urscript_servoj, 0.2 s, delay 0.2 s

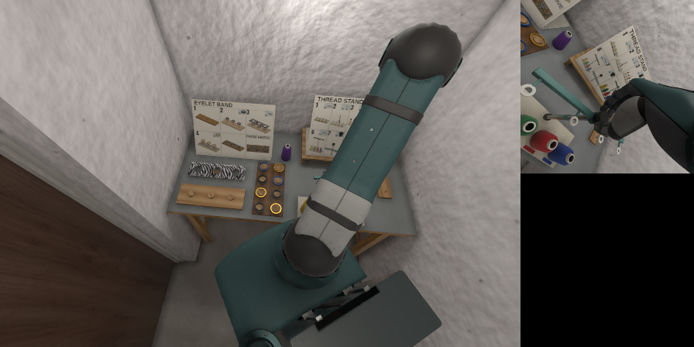R joints 59 38 135 -30 -34, 277 -368 306, -25 -24 -94, 84 -53 -8, 20, tips 15 28 124, 21 64 125, 4 62 125. Torso joints 917. Base. Camera 1 143 1073, 46 -23 -86, -44 -90 0
servoj([1.0239, 0.6640, 2.3635, -0.5288, -0.5901])
rq_move(202)
set_thumb([0.015, 0.028, 0.124])
set_index([0.021, 0.064, 0.125])
set_middle([0.004, 0.062, 0.125])
set_torso([0.917])
set_base([0.000, 0.000, 0.0000])

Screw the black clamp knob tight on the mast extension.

servoj([1.0915, 0.6694, 2.3728, -0.5440, 0.1627])
rq_move(247)
set_thumb([0.018, 0.053, 0.115])
set_index([0.020, 0.048, 0.119])
set_middle([0.004, 0.053, 0.121])
set_base([0.000, 0.000, -0.0003])
